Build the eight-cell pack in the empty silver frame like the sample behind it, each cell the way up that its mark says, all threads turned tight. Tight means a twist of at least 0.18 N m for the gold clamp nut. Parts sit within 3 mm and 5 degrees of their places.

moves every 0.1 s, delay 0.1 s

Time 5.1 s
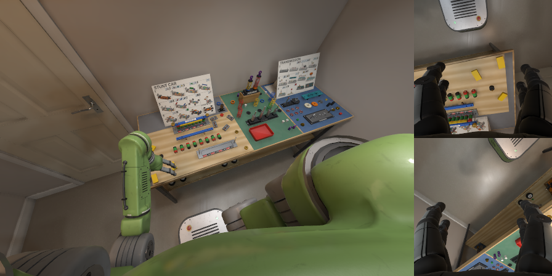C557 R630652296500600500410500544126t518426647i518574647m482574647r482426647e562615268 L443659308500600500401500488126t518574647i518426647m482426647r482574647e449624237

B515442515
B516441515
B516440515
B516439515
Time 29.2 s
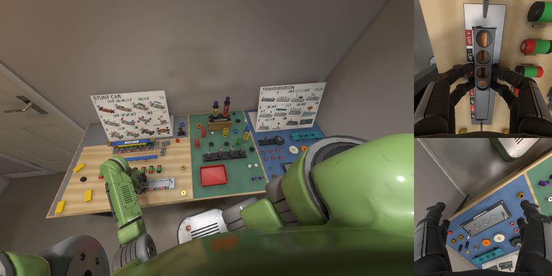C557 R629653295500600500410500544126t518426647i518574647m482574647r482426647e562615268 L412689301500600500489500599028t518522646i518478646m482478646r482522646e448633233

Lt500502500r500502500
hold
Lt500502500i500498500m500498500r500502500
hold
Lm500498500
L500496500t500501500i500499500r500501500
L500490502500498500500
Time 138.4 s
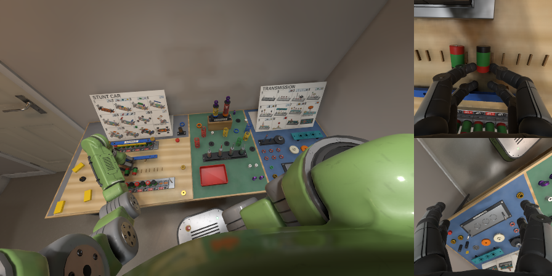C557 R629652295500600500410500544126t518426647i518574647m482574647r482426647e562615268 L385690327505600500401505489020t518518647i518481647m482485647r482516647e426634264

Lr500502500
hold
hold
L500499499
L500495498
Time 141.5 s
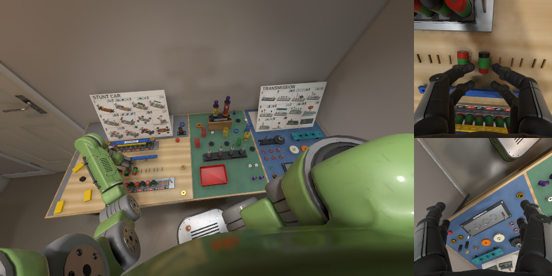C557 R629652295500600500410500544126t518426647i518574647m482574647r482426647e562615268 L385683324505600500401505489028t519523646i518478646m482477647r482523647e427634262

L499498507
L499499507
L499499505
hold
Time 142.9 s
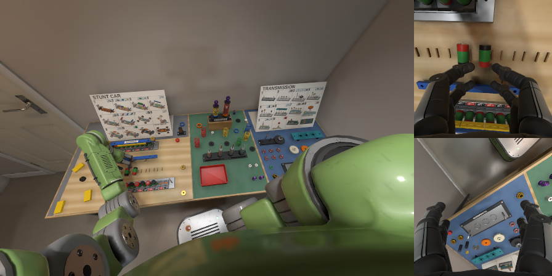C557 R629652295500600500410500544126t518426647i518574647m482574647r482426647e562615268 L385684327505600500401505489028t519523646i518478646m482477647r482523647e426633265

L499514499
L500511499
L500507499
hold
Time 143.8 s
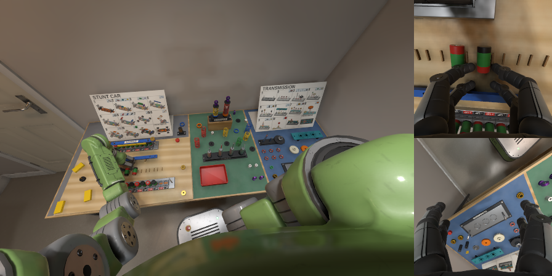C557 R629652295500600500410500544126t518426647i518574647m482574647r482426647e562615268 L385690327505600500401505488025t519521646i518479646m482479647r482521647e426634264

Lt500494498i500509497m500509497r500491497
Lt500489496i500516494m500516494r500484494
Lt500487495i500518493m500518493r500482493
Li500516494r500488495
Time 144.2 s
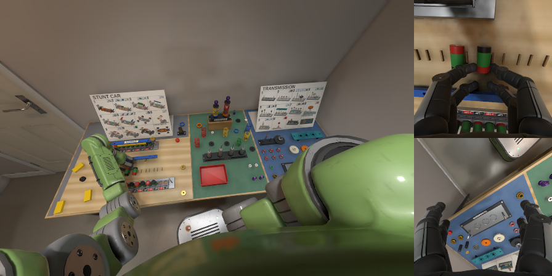C557 R629652295500600500410500544126t518426647i518574647m482574647r482426647e562615268 L385690327505600500401505488018t519517646i518483646m482488644r482512644e426634264

Lt500490497i500514496m500504499r500496499
L500500499t500493498i500510497m500500501r500500501
L500499499t500495498i500508497m500498501r500502501
L501495498t500496499i500506499m500496502r500504502
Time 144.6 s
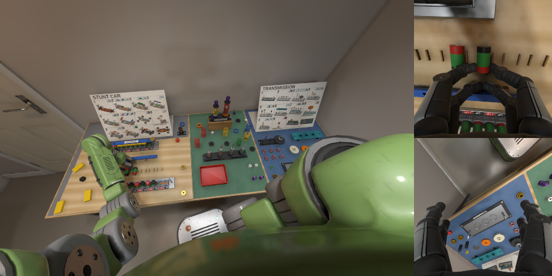C557 R629652295500600500410500544126t518426647i518574647m482574647r482426647e562615268 L385690327505600500401505488017t519517646i518483646m482493643r482506643e426634264

L501490497t500497499i500504499m500495502r500505502
L500489495t500498500i500503500m500495502r500505502
L500489494i500503499m500496501r500504501
L501490492t500499500i500502499m500496501r500503501
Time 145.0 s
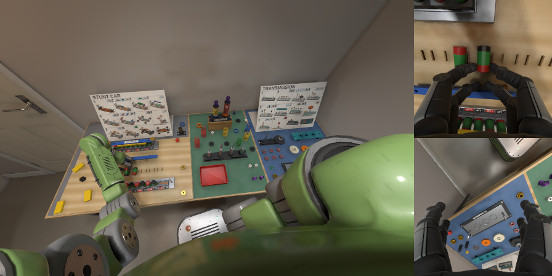C557 R629652295500600500410500544126t518426647i518574647m482574647r482426647e562615268 L385687326505600501401505488018t519517646i518483647m482489645r482511645e426634264

L501492492r500503500
L500496495i500501500r500502501
hold
L500499499m500499501r500501501
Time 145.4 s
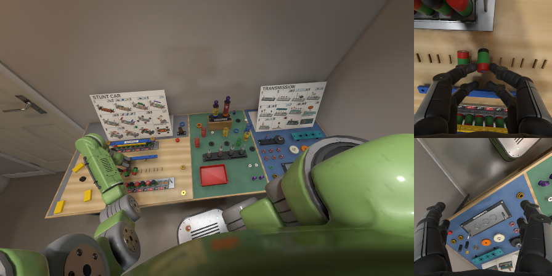C557 R629652295500600500410500544126t518426647i518574647m482574647r482426647e562615268 L385684324505600501401505488018t519517647i518483646m482485646r482514646e427635262

Lt500500499r500501500
hold
Lt500499500
Lt500500501m500499500r500502500
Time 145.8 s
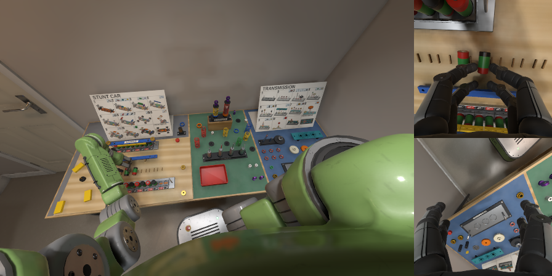C557 R629652295500600500410500544126t518426647i518574647m482574647r482426647e562615268 L385684324505600500401505488018t519517646i518483647m482484647r482515646e427634262

hold
hold
hold
hold
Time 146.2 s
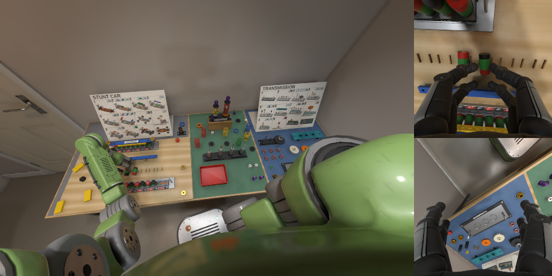C557 R629652295500600500410500544126t518426647i518574647m482574647r482426647e562615268 L385684324505600500401505488017t519517647i518483647m482483647r482517646e427634262

hold
Lt500503500i500496500m500496500r500503500
Lt500505500i500494500m500494500r500505500
hold
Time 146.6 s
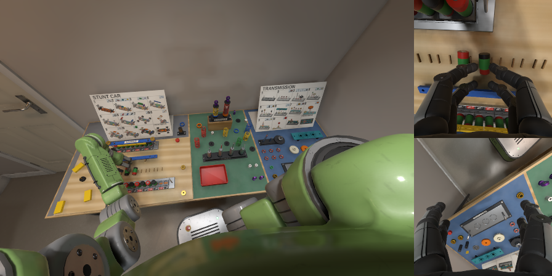C557 R629652295500600500410500544126t518426647i518574647m482574647r482426647e562615268 L385684324505600500401505488018t519518647i518483647m482483647r482518646e427634262

hold
hold
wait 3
L499499500
L499499503
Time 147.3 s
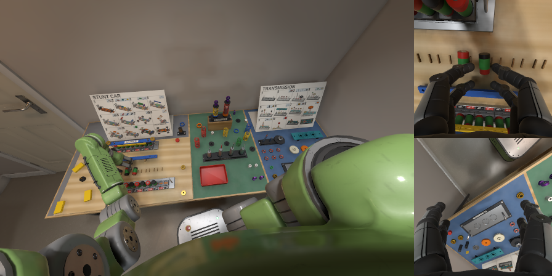C557 R629652295500600500410500544126t518426647i518574647m482574647r482426647e562615268 L385684324505600500401505488028t519522647i518477647m482477647r482522646e427634262

L499499506
L499499508
L499498507
L500499503
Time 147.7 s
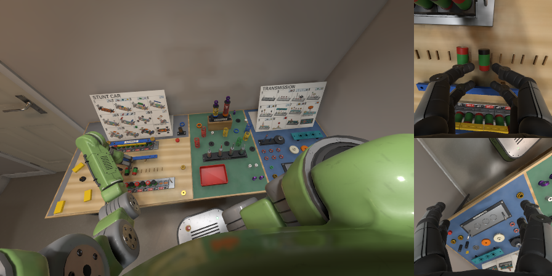C557 R629652295500600500410500544126t518426647i518574647m482574647r482426647e562615268 L385683327505600500401505488028t519522647i518477647m482477647r482522646e426633264

hold
hold
L499503499501498500500
L498508500501496500500
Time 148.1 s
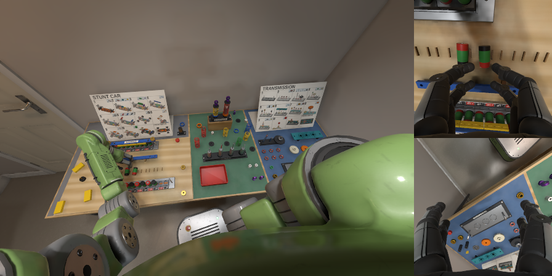C557 R629652295500600500410500544126t518426647i518574647m482574647r482426647e562615268 L385683327505600500401505488028t519522647i518477647m482477647r482522646e426633265

L498512500500496500500
L499513500500497500500
L500511499
L500506499
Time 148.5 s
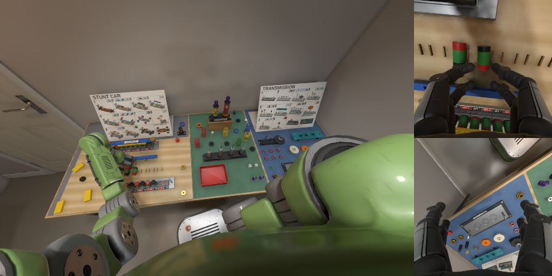C557 R629652295500600500410500544126t518426647i518574647m482574647r482426647e562615268 L384688328506600501402506483028t519522647i518477647m482477647r482522646e426634265

hold
hold
Lt500496500i500503500m500503500r500498500
L500500499t500495500i500505500m500505500r500495500
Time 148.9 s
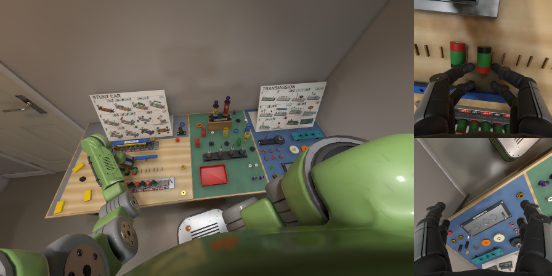C557 R629652295500600500410500544126t518426647i518574647m482574647r482426647e562615268 L384690328505600501402506483028t519522647i518478647m482477647r482522646e426634265

Li500505500m500505500
Lt500497499i500503499m500504499r500497499
Lt500493497i500509497m500509497r500492497
Lt500495498i500505498m500504498r500497498
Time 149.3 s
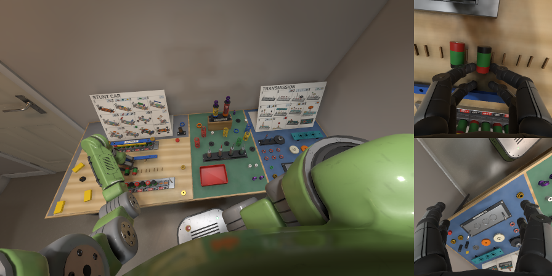C557 R629652295500600500410500544126t518426647i518574647m482574647r482426647e562615268 L384690328505600501402505483020t519518647i518481647m482483646r482518646e426634265

Lm500503499r500498500
hold
L500499499
L500494498i500505499
L500490497
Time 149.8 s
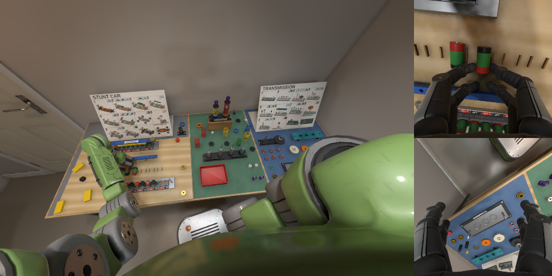C557 R629652295500600500410500544126t518426647i518574647m482574647r482426647e562615268 L384690328505600501402505483019t519517646i518482646m482487645r482515645e426634265

L501489495
L501489493
L501490492
L501493492
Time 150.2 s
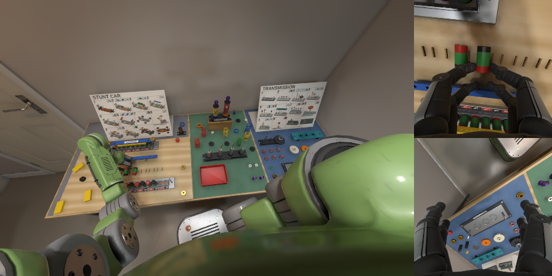C557 R629652295500600500410500544126t518426647i518574647m482574647r482426647e562615268 L385686326505600501402505483019t519516646i518481647m482487645r482515645e426634263

L501496495
L500498498i500507498m500501500r500499499
L500499499
Li500506498
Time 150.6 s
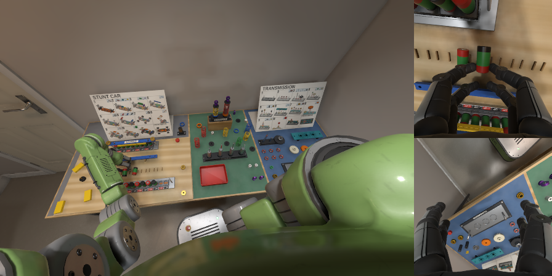C557 R629652295500600500410500544126t518426647i518574647m482574647r482426647e562615268 L385684324505600501402505483019t519517646i518482647m482487645r482514645e427635262

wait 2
Lt500497500i500504499m500498501r500502501
Lt500498500m500497501
Li500503499r500503501
Lt500498499m500498500
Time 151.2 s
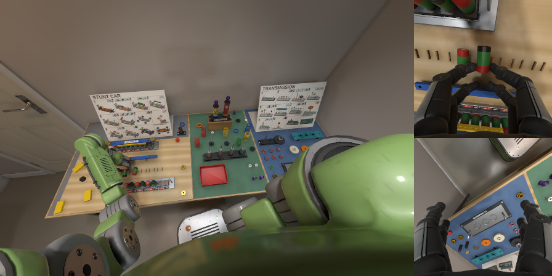C557 R629652295500600500410500544126t518426647i518574647m482574647r482426647e562615268 L385684324505600501402505483019t519517647i518482647m482486645r482515645e427635262

Li500502499m500498500r500502501
Lt500499499
hold
Lr500501500
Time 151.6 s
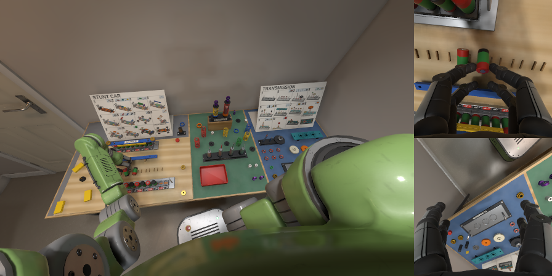C557 R629652295500600500410500544126t518426647i518574647m482574647r482426647e562615268 L385684324505600501402505483020t519517647i518481647m482484646r482517646e427635262

hold
hold
Lt500495499i500506498m500504499r500496499
Lt500491497i500511496m500509497r500490497
Lt500490497i500514495m500511496r500488496
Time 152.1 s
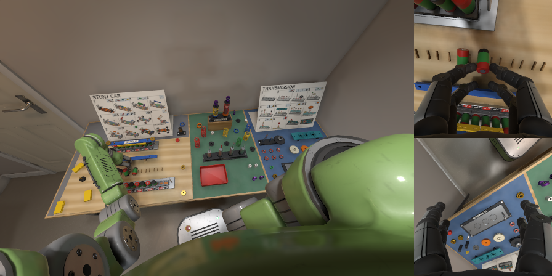C557 R629652295500600500410500544126t518426647i518574647m482574647r482426647e562615268 L385684324505600501402505483019t519517647i518482646m482484646r482517646e427635262

L500499499t500490497i500514495m500509497
L503495500501499500500i500514495
L508489501502497500500
L516479503504493501500
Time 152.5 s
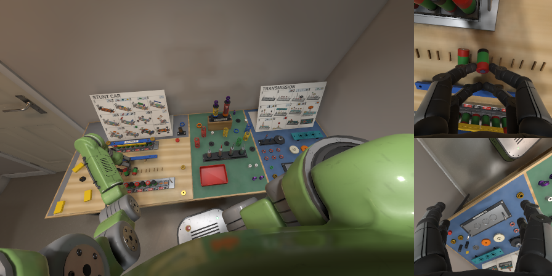C557 R629652295500600500410500544126t518426647i518574647m482574647r482426647e562615268 L386683324505600502402506482017t519516647i518482646m482494642r482507643e427635262

L525467506506488502500
L534459508509483504500
L540456508512478505500
L542462506513475506500
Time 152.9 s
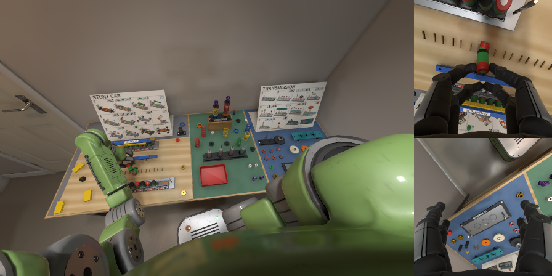C557 R630652295500600500410500544126t518426647i518574647m482574647r482426647e562615268 L396670327500599512406504466017t519516647i518482646m482494642r482507643e433636259

L540473503513474508500
L537485497512473509500
L533495491511472510500
L530500484510472512500
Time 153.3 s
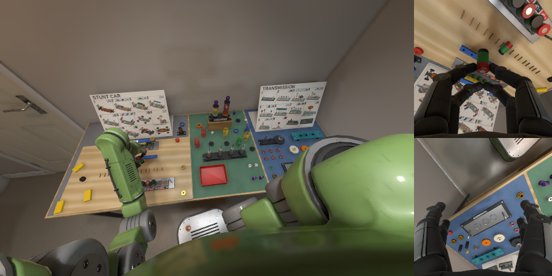C557 R629652295500600500410500544126t518426647i518574647m482574647r482426647e562615268 L413657329479594527426503433017t519516647i518482646m482494642r482507643e444640250

L529501476509473513500
L528503470507474513500
L528506465505474513500
L526513465504477512500
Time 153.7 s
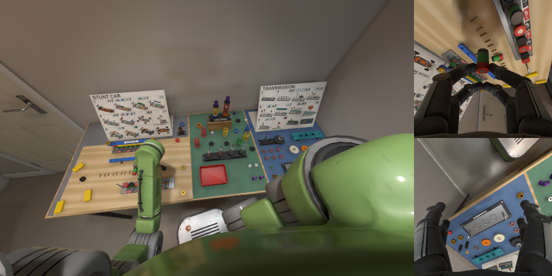C557 R629652295500600500410500544126t518426647i518574647m482574647r482426647e562615268 L425657320450583525458503409017t519516647i518482646m482494642r482507643e450643237

L523522468502481510500
L518529473501485508500
L512532482500490505500
L506528489499494502500
